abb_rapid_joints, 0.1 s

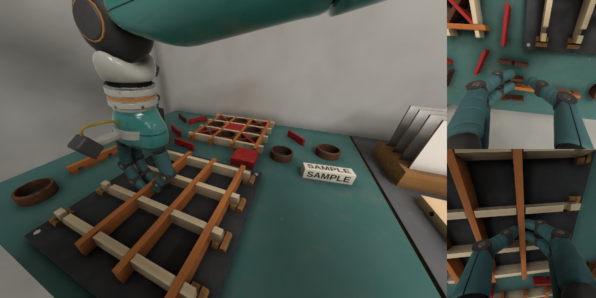R joints 95 3 -82 68 85 -75 8, 396 185 855, 2 9 -100, 24 97 9, 3, tips 0 -10 145, 12 10 146, -12 10 146. L joints 99 61 -102 75 106 -66 17, 571 299 920, 7 -1 -100, -97 24 -7, 20, tips 0 19 145, 12 -18 147, -12 -18 147. Torso joints 480. Base. Head 10 30. Camera 197 15 1059, 85 15 -50, 17 -99 0
T_ROB_R: MoveAbsJ [95.2,2.7,-82.4,67.6,84.9,-74.5,8.1], vmax, fine, tool0;
T_ROB_R: g_MoveTo 3.3;
T_ROB_R: Set_thumb [0.0,-10.2,144.9];
T_ROB_R: Set_index [11.5,10.2,146.3];
T_ROB_R: Set_middle [-11.5,10.2,146.3];
T_ROB_L: MoveAbsJ [99.0,60.7,-101.6,75.2,106.3,-66.3,16.9], vmax, fine, tool0;
T_ROB_L: g_MoveTo 20.3;
T_ROB_L: Set_thumb [0.0,19.0,145.5];
T_ROB_L: Set_index [11.5,-18.5,146.7];
T_ROB_L: Set_middle [-11.5,-18.4,146.8];
Set_torso [480.0];
Set_base [0.0,0.0,0.0];
Set_head [9.8,30.1];

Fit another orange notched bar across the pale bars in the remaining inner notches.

T_ROB_R: MoveAbsJ [95.6,2.6,-83.7,67.3,85.6,-73.4,8.2], vmax, fine, tool0;
T_ROB_R: g_MoveTo 0.0;
T_ROB_R: Set_thumb [0.0,21.3,124.9];
T_ROB_R: Set_index [11.5,-15.8,132.3];
T_ROB_R: Set_middle [-11.5,-14.8,132.6];
T_ROB_L: MoveAbsJ [99.1,60.8,-101.6,75.3,106.3,-66.3,16.9], vmax, fine, tool0;
T_ROB_L: g_MoveTo 20.6;
T_ROB_L: Set_thumb [0.0,18.5,144.9];
T_ROB_L: Set_index [11.5,-18.6,146.3];
T_ROB_L: Set_middle [-11.5,-18.6,146.4];
Set_base [0.1,0.1,0.0];
